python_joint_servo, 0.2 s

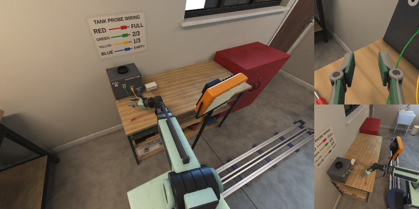R joints 12 76 30 35 76 -55 73, 699 46 927, 66 67 -33, 75 -63 22, 36. Torso joints 635. Base. Camera 27 137 1623, 61 -28 -74, -41 -91 0
arm.servo_j([0.211, 1.332, 0.030, 0.035, 1.327, -0.965, 1.275])
arm.gripper.move(0.036)
torso.move(0.635)
base.move(0.000, 0.000, 0.000)

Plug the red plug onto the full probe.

arm.servo_j([0.243, 1.355, 0.042, 0.046, 1.177, -1.193, 1.310])
